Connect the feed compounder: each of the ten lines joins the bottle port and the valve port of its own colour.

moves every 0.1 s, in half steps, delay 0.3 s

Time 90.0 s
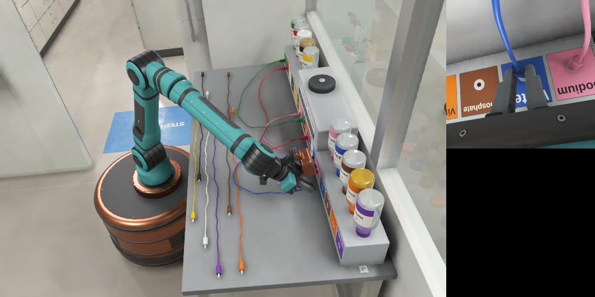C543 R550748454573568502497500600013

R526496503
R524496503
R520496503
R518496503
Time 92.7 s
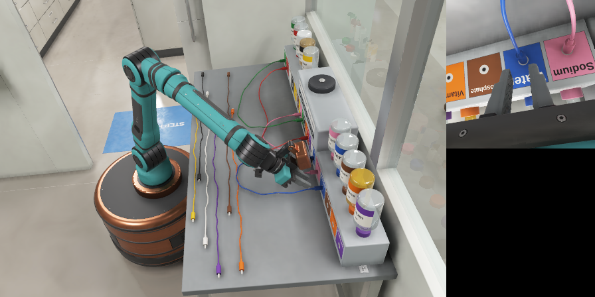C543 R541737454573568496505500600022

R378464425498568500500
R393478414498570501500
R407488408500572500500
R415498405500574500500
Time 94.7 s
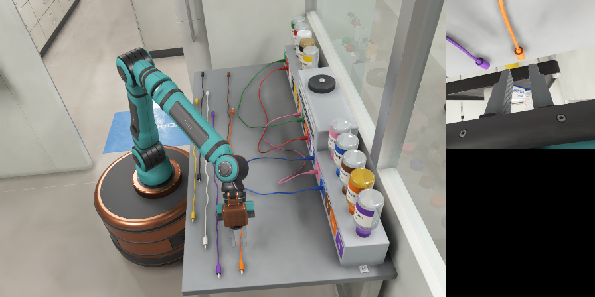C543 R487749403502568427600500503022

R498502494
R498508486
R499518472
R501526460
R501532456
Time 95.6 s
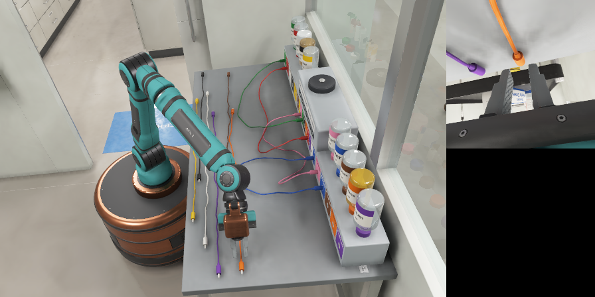C543 R488755396502568427600500502022

R498508496
R498500500
hold
R498496502500500500478
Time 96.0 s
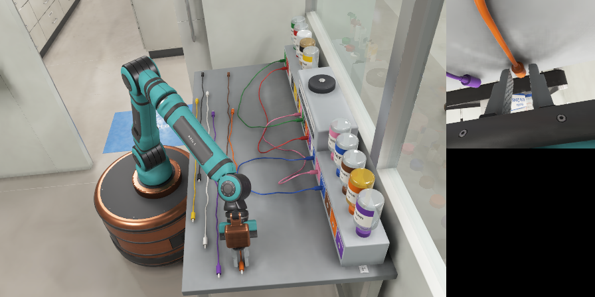C543 R488759392502568427600500502022

hold
hold
hold
hold
hold
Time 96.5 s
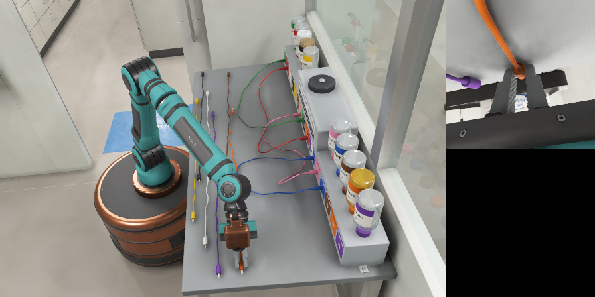C543 R488760392502568427600500502013

R500482502500498500500
R504462504500496500500
R512430506500486500500
R524408511500474500500
R541404518500460500500
R558412525500446500500
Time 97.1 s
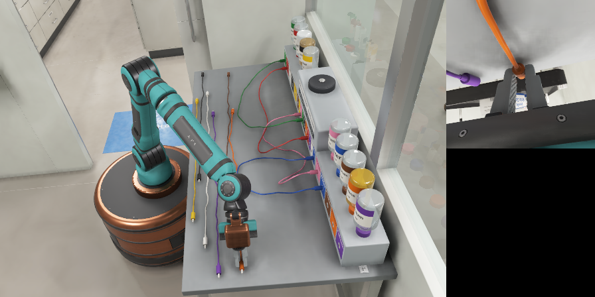C543 R488758392502568427600500503013

R571434530500438498500
R579454531498434498500
R582474534499432498500
R585486535499432497500
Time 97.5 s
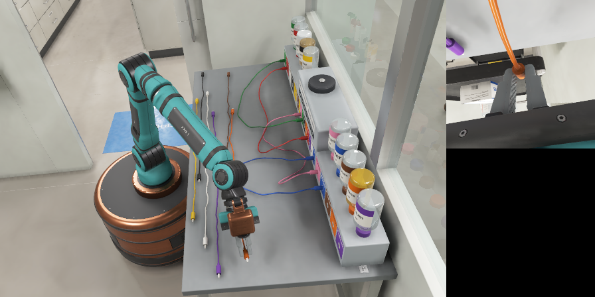C543 R495743395518569430597501525013

R589490537499432497500
R591492540499430497500
R594492546500430497500
R595492548500430497500
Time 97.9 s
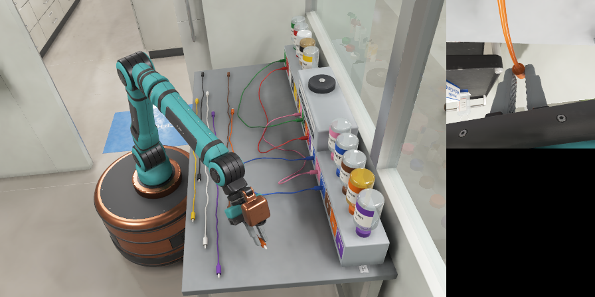C543 R508739400542569441581500558013

R597492553500430497500
R600496556500430497500
R602502556501430497500
R601510554500432500500
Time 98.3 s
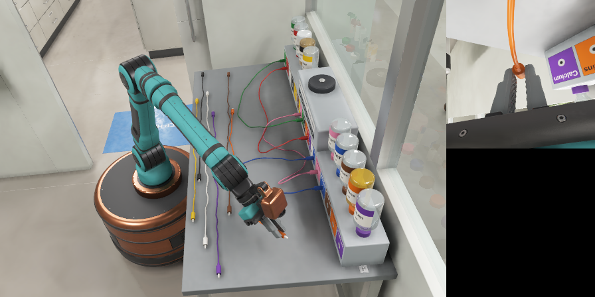C543 R523738406561568460555500584013

R594530543500436500500
R585548532502444500500
R568556519502458498500
R551552512502472498500
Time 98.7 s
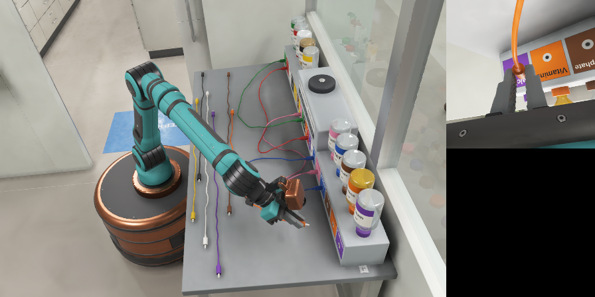C543 R539739415571568485521501598013

R530532507
R514516504500494500500
hold
hold
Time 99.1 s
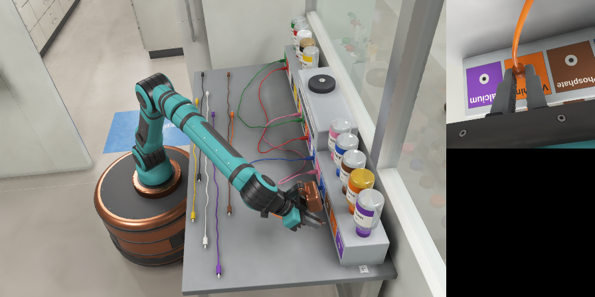C543 R549747417573568501498500600013

R500498502
hold
R500498502
R504498502
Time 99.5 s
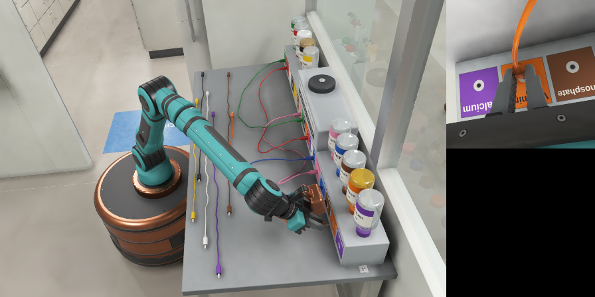C543 R551749417573568502497500600013

R512498502
R518496503
R522496503
R524496503
R524496503
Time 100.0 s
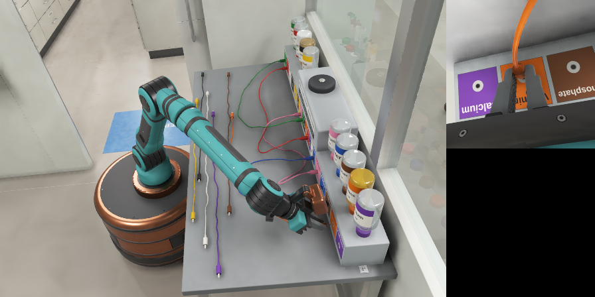C543 R552749418573568502497500600013

R524496503
R522496503
R518496503
hold
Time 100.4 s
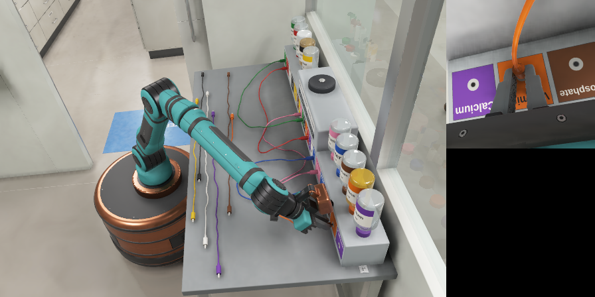C543 R555749418573569503497500600013

hold
hold
R502496502
R498496502
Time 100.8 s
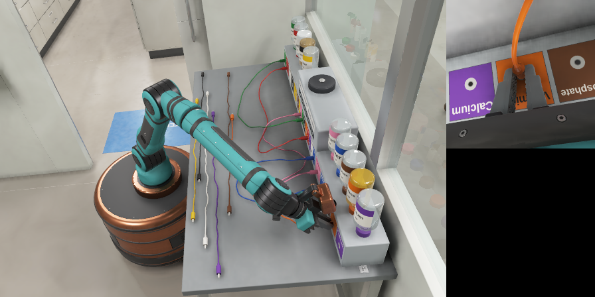C543 R557749418572569503496500600013

R496496502
hold
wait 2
R498496502500500500510
R500496502500500500509
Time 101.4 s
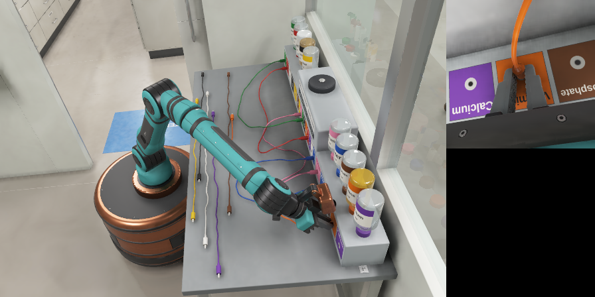C543 R557749418573569502497500600013

hold
hold
hold
hold
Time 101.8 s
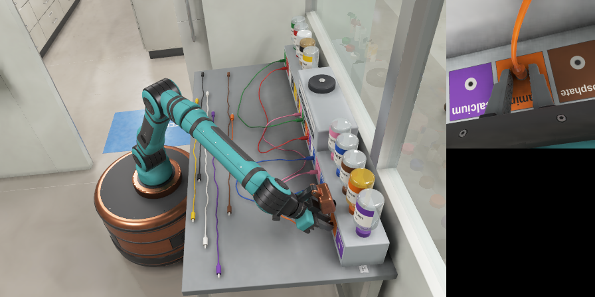C543 R557749418573568502497500600022

R492490502
R482478503500498500500
R460460503500494500500
R432442500500490500500
R404428502500484500500
R378418505500478500500
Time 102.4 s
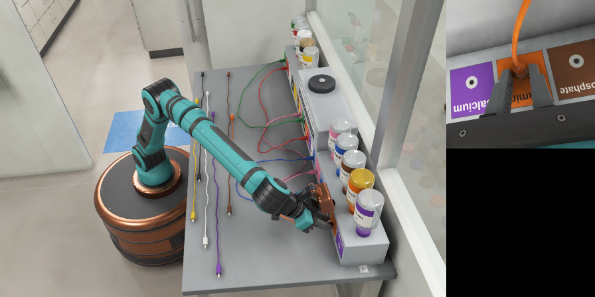C543 R555748418573568503496500600022

R367418530500470500500
R368428566500464500500
R381444608500458500500
R397460638500456500500
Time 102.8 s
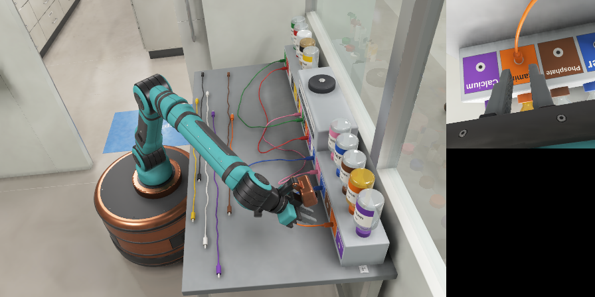C543 R538735418572568511485500599022

R409472658500454500500
R420482668502454501500
R427490673502454501500
R433494676502456501500
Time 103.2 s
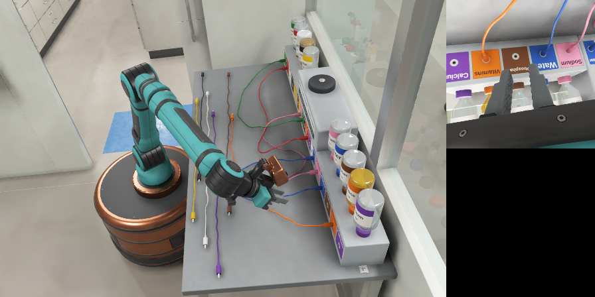C543 R520728437568568526463501593022

R438496678502456501500
R442498681501456503500
R445500679500456503500
R448504681502458501500
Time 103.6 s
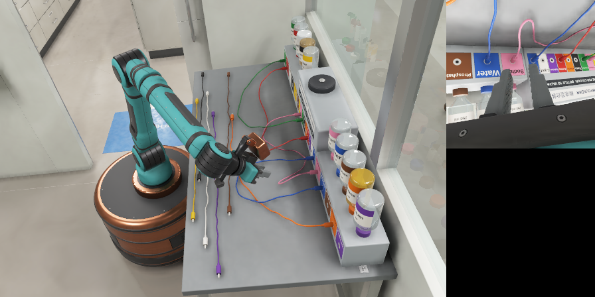C543 R510727464560568542443501582022

R449504680500458500500
R449508681500458500500
R449510680500456500500
R451514680501456502500
